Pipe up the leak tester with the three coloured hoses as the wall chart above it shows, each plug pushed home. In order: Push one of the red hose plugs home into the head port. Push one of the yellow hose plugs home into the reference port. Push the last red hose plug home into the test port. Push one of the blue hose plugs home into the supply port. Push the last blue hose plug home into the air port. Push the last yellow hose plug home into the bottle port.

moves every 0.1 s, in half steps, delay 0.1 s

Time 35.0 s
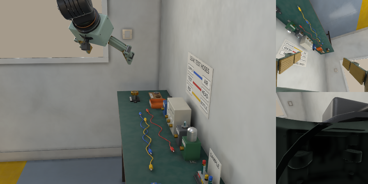C519 R472560530523563575409486540176e407402440

hold
B500503500
B500510500
B500521500
B500532500
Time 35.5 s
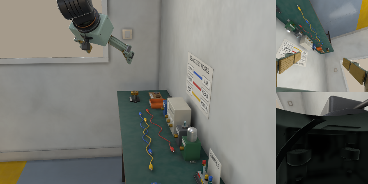C519 R471560532523562575409485540176e407402442

B500541500
B500549500
B500556500
B499562500
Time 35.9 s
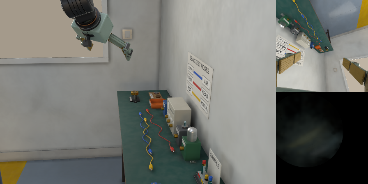C519 R470560550523562575409485540176e406402457

B499566500
B500567500
B500567500
B500565500
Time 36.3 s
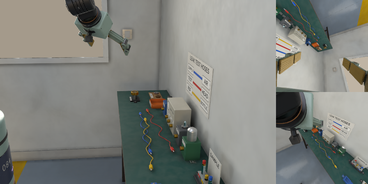C519 R468561577523563574409486540176e403402484

B500561500
B500556500
B500549500
B500541500
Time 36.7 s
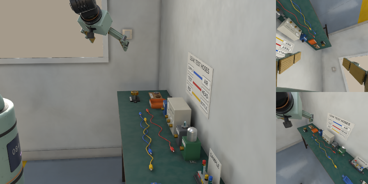C519 R465560602523563574409486540176e401402509

B499531500
B500521500
B500510500
hold
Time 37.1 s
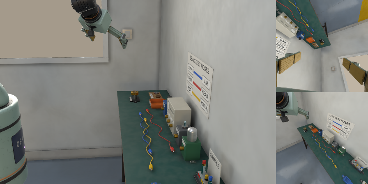C519 R464560614523563574410486540176e400402523

hold
hold
hold
hold
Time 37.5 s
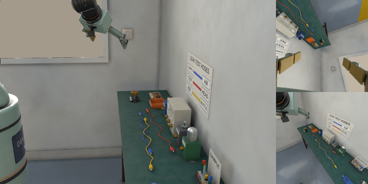C519 R464561614523563575409486540176e400402524

hold
hold
hold
hold
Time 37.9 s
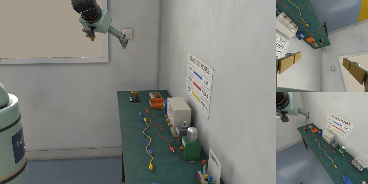C519 R464560614523563575409486540176e400402524

R500502500
R496506499498498499500
R494520493492494499500
R487538489485490499500
R480560480479486499500
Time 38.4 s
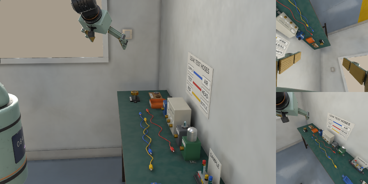C519 R463562613522564574409487539176e400402524

R473580469471480498500
R470598454462474494500
R470610444455468494500
R472612432452464492500
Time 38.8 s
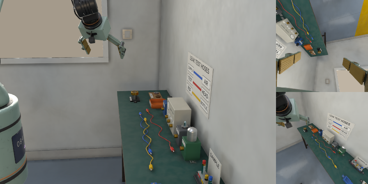C519 R459578607515576563404496527176e406405529

R482608425450464490500
R490598419449462487500
R498590420450460485500
R513580421453460484500
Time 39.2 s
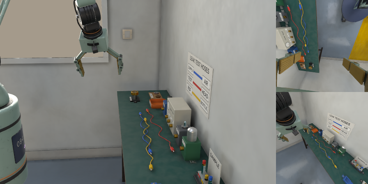C519 R455599592508592539400509500176e416410537

R520572424453460482500
R531564429454458480500
R539558436457456479500
R549550444459456478500
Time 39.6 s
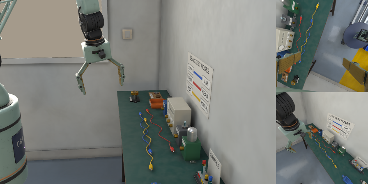C519 R459613577512598514407516466176e424417546

R556542453460456476500
R563532468463456473500
R569524481466454472500
R575518494468452471500
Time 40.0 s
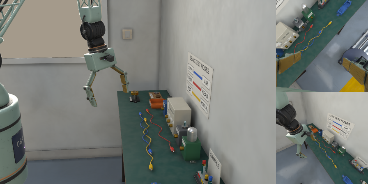C519 R470622567525597495427515434176e431425557

R576514508471452470500
R575510527473452469500
R575508539475450469500
R569506554479450471500
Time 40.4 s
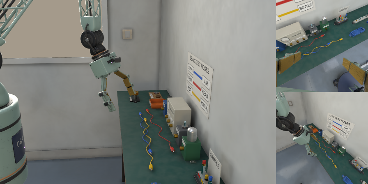C519 R486626568545589489457511410176e437434568

R563504565484452470500
R550500570487456472500
R536500567490460475500
R526500555494470481500
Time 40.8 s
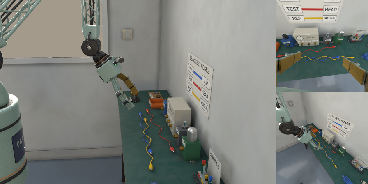C519 R498627580563578497491503400176e440443578

R518500543499478485500
R509498527502486490500
R504498512
R502498505501498498500
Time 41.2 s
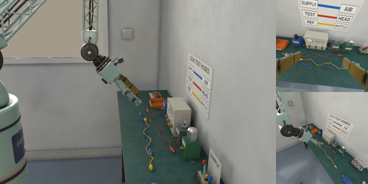C519 R502627589570571505508500400176e442449584

hold
R500500500
hold
hold
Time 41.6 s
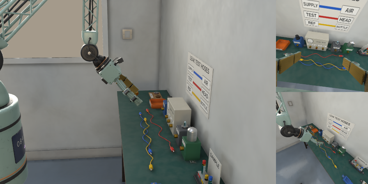C519 R502627590570571506509500400176e442449584

hold
R503502497500502500460
R508508490500506500460
R521520478501516498460
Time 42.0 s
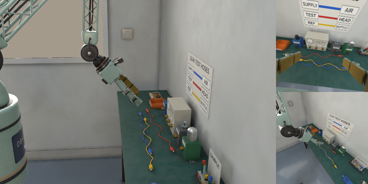C519 R502627589570571506508500400173e442449584

R533530463499528497460
R547542449499538497460
R555550440500546496460
R560556433498550495460
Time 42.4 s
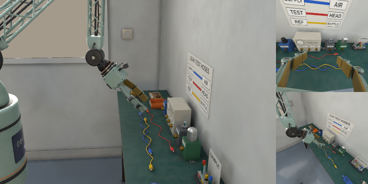C519 R510634581571570491487500401129e447455586

R562556432498552495460
R560554431498552495460
R562556432497552497460
R562556434495550496460
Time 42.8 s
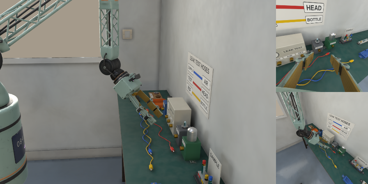C519 R523646567565568466453501412072e458469588

R561554435495548496465
R554546443497542497500
R544538452499534497500
R529524468499522497500
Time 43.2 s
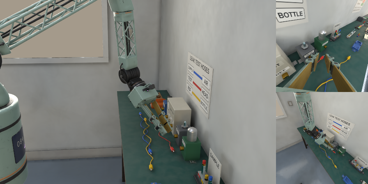C519 R535656555551566445427499432030e471483586

R515514484499510497500
hold
R501500498501500498500
hold
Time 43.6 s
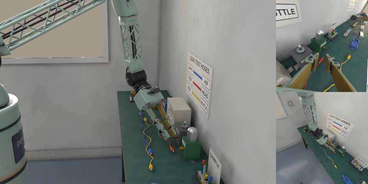C519 R538658552547565440422500438030e475489585

hold
hold
R503504499
R503512497500502500500
R507528494
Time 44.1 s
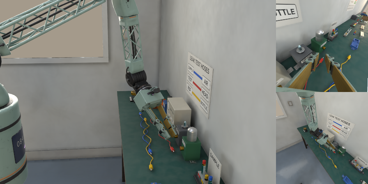C519 R538659551547565441421500438030e475489585

R508544490500504500500
R511552487
R512550485
R508536490
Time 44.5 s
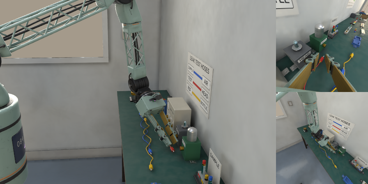C519 R540668549545565439420499440030e479497585

R502520494
R501506498
hold
hold
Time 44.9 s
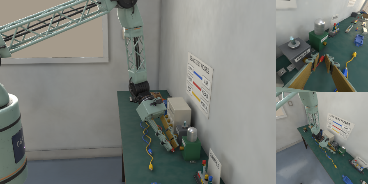C519 R541672548545565439420500440030e482501585

R500500500500500500470
hold
hold
hold
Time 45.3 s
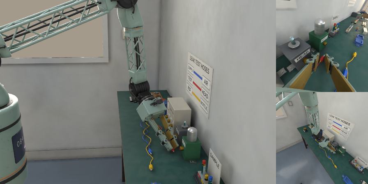C519 R541672548545565439420500440021e482501584

hold
hold
hold
hold
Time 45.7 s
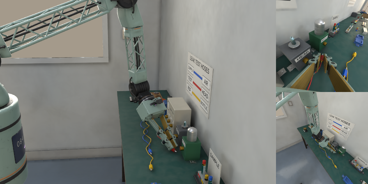C519 R541672548545565439420500440014e482501584

R500498500
R500494500
R498482499500498500500
R497472501500494500500
R492462505500484500500
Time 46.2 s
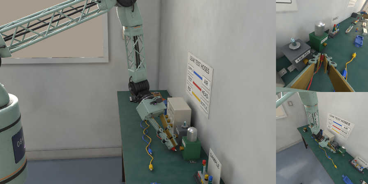C519 R541669548546565440421500439014e481500584

R488458510500474500500
R482462514498462499500
R479472516498456499500
R477486517500452500500
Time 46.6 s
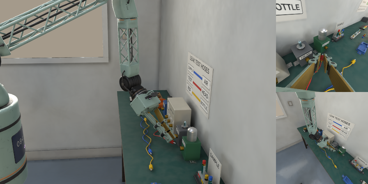C519 R538661550558565451436500423014e477490583

R477494517500452500500
R478500517500450500500
R481502516500450500500
R481500516502450501500
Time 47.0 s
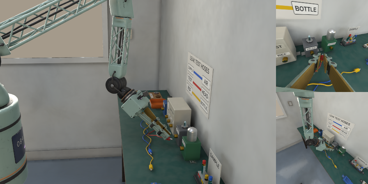C519 R533660554571565474466499406014e477487580

R483500517502450501500
R490502515502452501500
R496504516503456499500
R504506512503464499500
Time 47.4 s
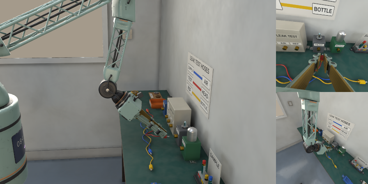C519 R530660557576565498499499400014e484489571

R512508509503474499500
R516510504502486501500
R515510499
R510508497
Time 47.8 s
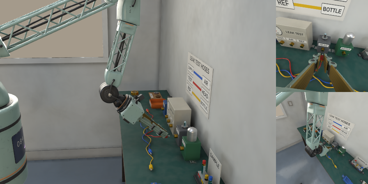C519 R531662559575565511514500401014e490491562

R507504498
hold
hold
hold
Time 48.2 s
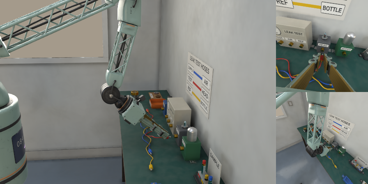C519 R532663559575565511514500401014e491492560

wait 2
R502500501
R507500503
R511500506
R511498506
R509498505
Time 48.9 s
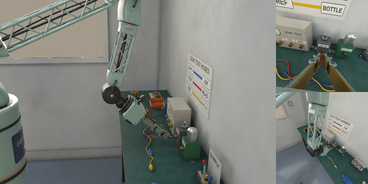C519 R534663560575565511514500401014e491492560

R510500502
R513500501500498500500
R513500501
R513500501
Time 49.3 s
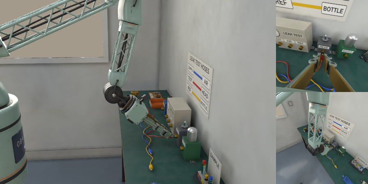C519 R536662561575565511514500401014e491491560

R512500502
R512500502
R516500502
R518500503
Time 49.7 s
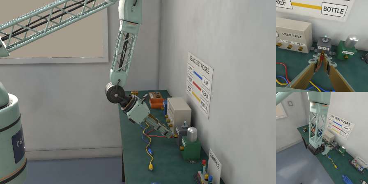C519 R538662561575566511515500401014e491490559

R523500502
R523500502
R526500504
R531502503
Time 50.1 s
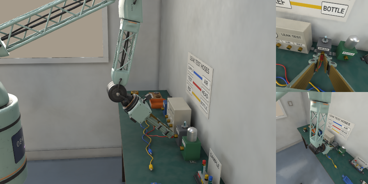C519 R539662561573567511515500401014e491489558

R535502505
R537502503
R541500505
R502502501500500500500
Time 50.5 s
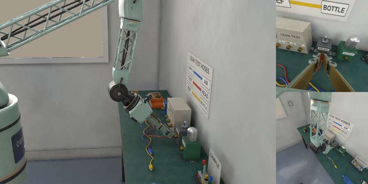C519 R539662561572568511515500401014e491488557

hold
hold
hold
hold
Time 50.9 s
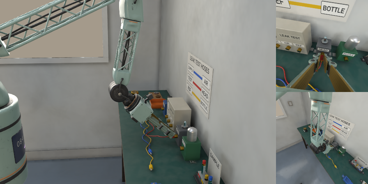C519 R540662561574567511515500401014e491489557

hold
R492502499
R487502499
hold
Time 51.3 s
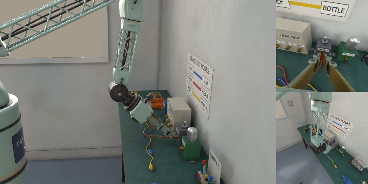C519 R540662561573567511515500401014e491488557

hold
R500498500500500500500
hold
hold
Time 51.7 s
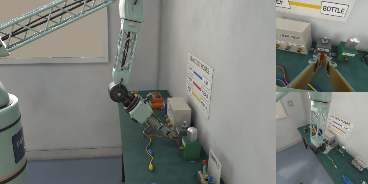C519 R540662561574567511514500401014e491489558

hold
R500500500
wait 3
R500500500500500500522
hold
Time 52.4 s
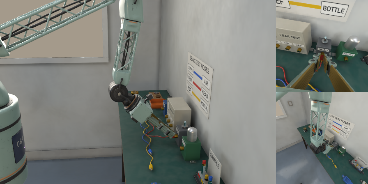C519 R540662561573567511514500401014e491488557

hold
hold
hold
hold
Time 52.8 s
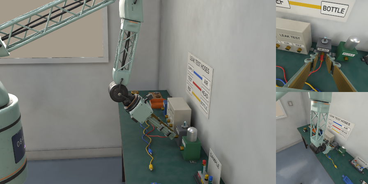C519 R540662561573567511514500401036e491488557

R498500499
R492498499499500502500
R485494499
R481484499
R478476500499498502500
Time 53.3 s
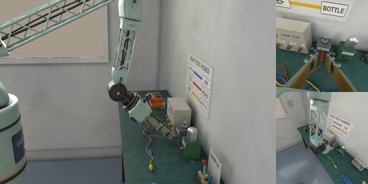C519 R538661560573568510514500401036e490488558

R474470505499494502500
R471470515500488500500
R470478534500476500500
R469486553503464499500
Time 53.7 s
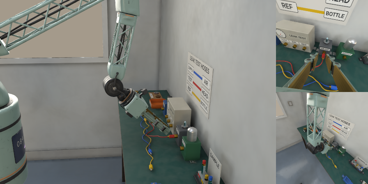C519 R532656562572568515520499402036e487482557

R471494566503454499500
R474500574503448499491
R476500579502444501500
R476502579504444501500
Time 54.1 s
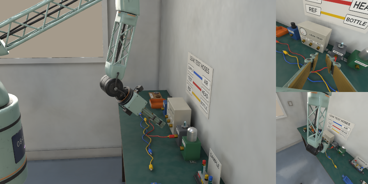C519 R526654576565567535549498413036e488481554

R474500580504442501500
R476502579506442502500
R478500579506442502500
R476500579504442501500
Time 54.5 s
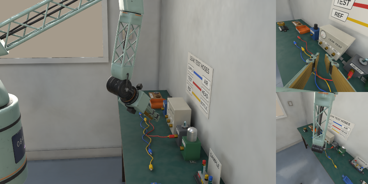C519 R521654593547567557578499437027e490480548

R476502579504442501500
R478504579504444501500
R479508578503444503500
R479510578503446503500
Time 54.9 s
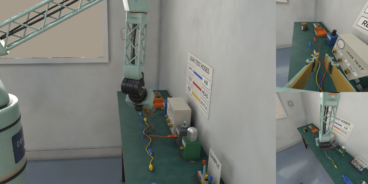C519 R516655609522567571596499471027e491480547

R483512566504454501500
R486514553504462501500
R492510533502476501500
R496506516502488501500
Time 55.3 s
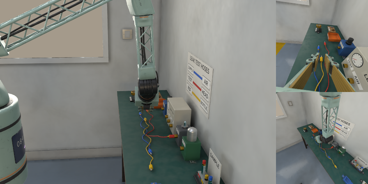C519 R513657622499566575600500501027e492485550

R498502506
hold
hold
hold
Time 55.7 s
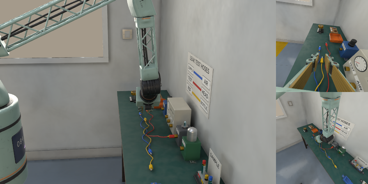C519 R512658623497566575600500504027e493486551

hold
R501504503
R502512505500498500500
R507530511
R507544515503498499500
